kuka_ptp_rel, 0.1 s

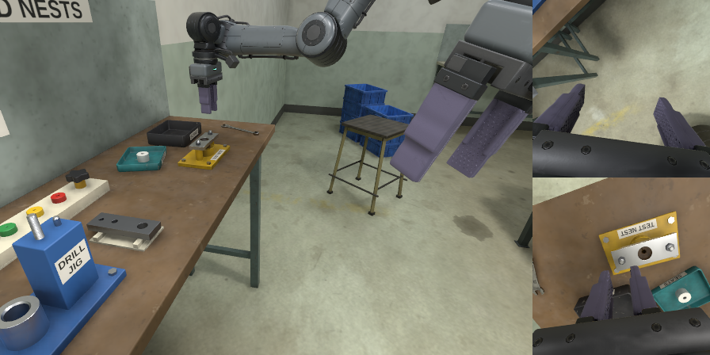R joints 27 8 68 77 -79 -112 61, 389 -565 137, 0 0 -100, 76 65 0, 26. L joints 3 4 -22 123 35 -111 80, 426 129 250, 21 -22 -95, -98 -2 -22, 94. Torso joints 624. Camera 703 264 364, -47 -76 -46, -86 52 2

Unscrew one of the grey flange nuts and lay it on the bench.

R: PTP_REL {A1 -2.21, A2 0.09, A3 -2.78, A4 1.27, A5 7.07, A6 2.18, A7 4.43}
L: PTP_REL {A1 0.09, A2 -0.06, A3 0.02, A4 -0.11, A5 0.00, A6 0.04, A7 -0.04}
